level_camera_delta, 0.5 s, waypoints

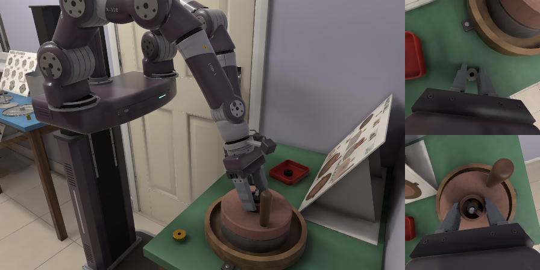R 124 415 552, 30 92 -25, -64 0 -76, 56. L 132 496 751, 17 90 -40, -92 0 -39, 27. Base. Camera 515, -1 41 91, 100 1 0

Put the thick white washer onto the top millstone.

R500501500500500500520 L500500500500500500490 B500500500
